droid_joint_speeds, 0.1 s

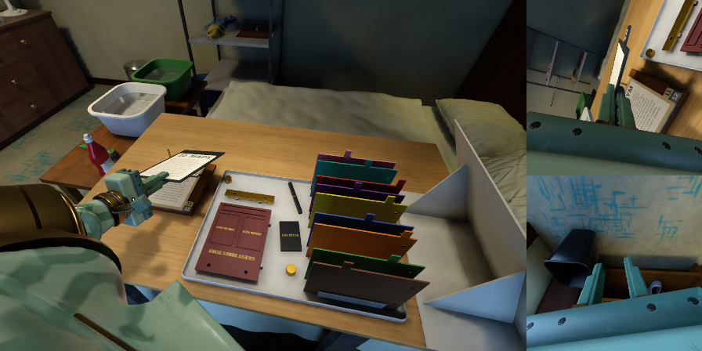R joints -21 18 -15 46 128 28 -71, 23 -443 456, 10 -41 -91, 79 59 -18, 30. L joints -28 -4 55 135 79 -51 78, 293 491 938, 92 25 -30, -22 -29 -93, 2. Torso joints 324. Base. Head 39 46. Camera 133 50 1362, 54 44 -72, 63 -78 0

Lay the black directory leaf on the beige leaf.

[0.08, -0.05, 0.03, -0.18, -0.12, -0.09, 0.12, 0.73, -0.04, 0.08, -0.35, -0.63, -0.17, 1.36, -1.37, 1.00, 0.018, 0.000, 0.000, 0.00, 0.00, 0.00]
